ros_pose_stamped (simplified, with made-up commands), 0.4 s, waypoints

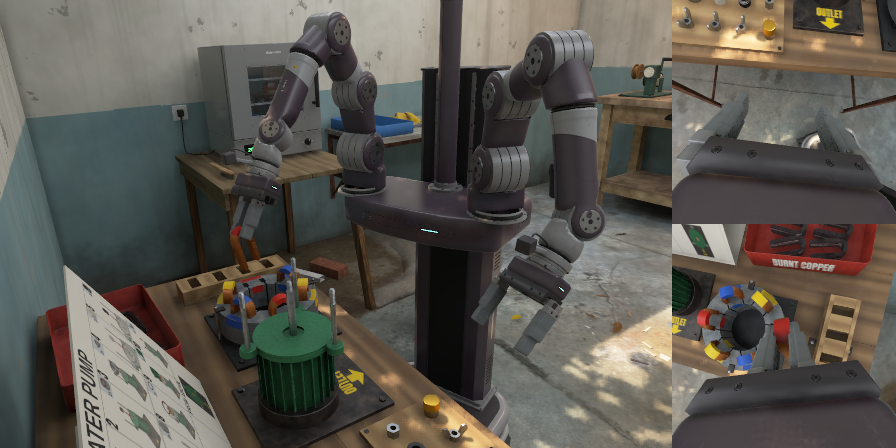R 479 -194 174, 56 2 -83, 4 -100 0, 18. L 379 333 76, 59 -29 -75, -46 -89 -2, 94. Base. Camera 1074 573 532, -72 -61 -35, -63 77 -5
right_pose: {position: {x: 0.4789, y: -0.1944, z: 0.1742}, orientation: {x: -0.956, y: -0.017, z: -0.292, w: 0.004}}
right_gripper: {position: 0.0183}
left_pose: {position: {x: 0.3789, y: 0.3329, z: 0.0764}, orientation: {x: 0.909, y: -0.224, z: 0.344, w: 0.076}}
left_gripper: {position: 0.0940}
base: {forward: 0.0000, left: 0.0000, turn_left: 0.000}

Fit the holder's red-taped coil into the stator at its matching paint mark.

right_pose: {position: {x: 0.4829, y: -0.1572, z: 0.1722}, orientation: {x: -0.903, y: 0.150, z: -0.398, w: -0.065}}
right_gripper: {position: 0.0000}
left_pose: {position: {x: 0.3787, y: 0.3330, z: 0.0764}, orientation: {x: 0.908, y: -0.224, z: 0.345, w: 0.076}}
